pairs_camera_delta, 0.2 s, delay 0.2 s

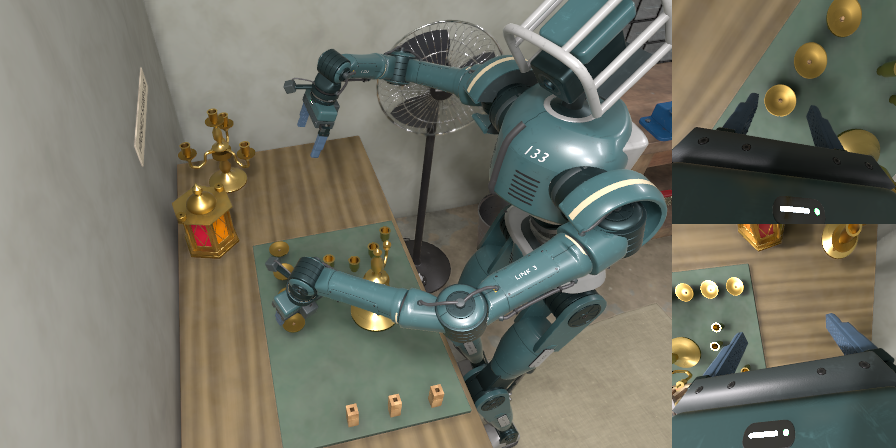R -70 -221 1335, -31 66 68, -31 -75 58, 110. L -95 199 1203, -19 47 86, 79 -45 42, 68. Base. Camera 1081, -3 -70 -72

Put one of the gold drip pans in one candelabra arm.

R: position x=+0 y=+0 z=+0 rotation rx=-0.1 ry=+0.0 rz=-0.2 | L: position x=-3 y=+6 z=+13 rotation rx=+1.3 ry=-2.4 rz=-2.6
